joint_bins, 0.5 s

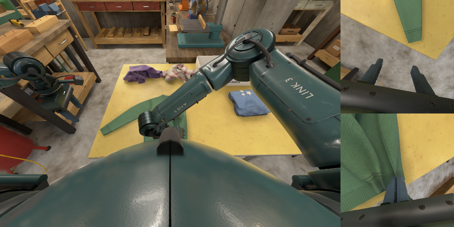R joints 93 -7 -123 104 -85 87 107, 283 -46 844, 1 -53 -85, 2 -85 53, 2. L joints 95 80 -102 113 -92 83 -43, 385 386 937, 0 0 -100, -97 -24 0, 65. Torso joints 406. Base. Head 0 54. Camera 102 0 1323, 58 0 -81, 0 -100 0

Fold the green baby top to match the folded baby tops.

128 128 128 128 128 128 128 38 128 128 128 128 128 128 128 150 128 128 128 128 128 128
